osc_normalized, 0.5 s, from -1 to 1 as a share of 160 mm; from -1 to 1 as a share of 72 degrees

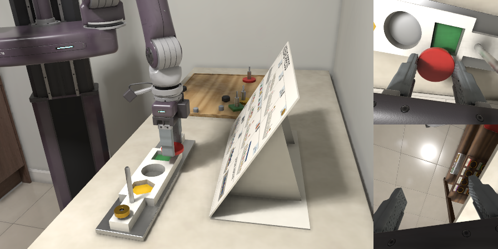R 332 -110 310, 0 0 -100, 0 100 0, 94. L 443 310 73, 0 1 -100, -89 46 1, 53. Base. Camera 1166 206 465, -89 17 -42, 22 97 -6

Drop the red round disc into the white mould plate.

[0.000, -0.002, 0.000, 0.000, 0.000, 0.000, -1.00, 0.176, -0.292, -0.086, 0.000, 0.000, 0.000, 0.08, 0.000, 0.000, 0.000]
